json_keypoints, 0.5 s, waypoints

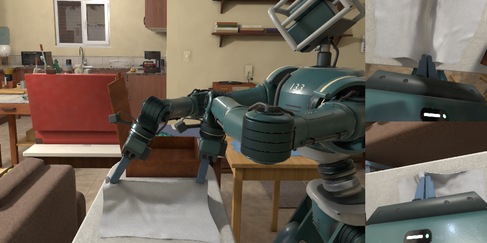R 605 92 972, 51 14 -85, 7 -99 -13, 2. L 379 105 973, 19 -7 -98, -10 -99 5, 2. Base. Camera 473 1040 1319, -5 -98 -20, -100 4 1
{"right": {"points": [544.0, 75.0, 1073.7, 604.4, 102.9, 973.2, 605.8, 81.3, 970.4]}, "left": {"points": [355.6, 113.8, 1090.0, 377.5, 94.1, 973.2, 379.7, 115.8, 972.0]}, "base": [0.0, 0.0, 0.000]}

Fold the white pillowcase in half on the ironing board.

{"right": {"points": [545.8, 92.2, 1178.4, 603.6, 139.3, 1083.7, 606.2, 119.2, 1077.7]}, "left": {"points": [357.0, 155.8, 1198.9, 377.8, 129.3, 1083.3, 379.7, 149.5, 1080.8]}}
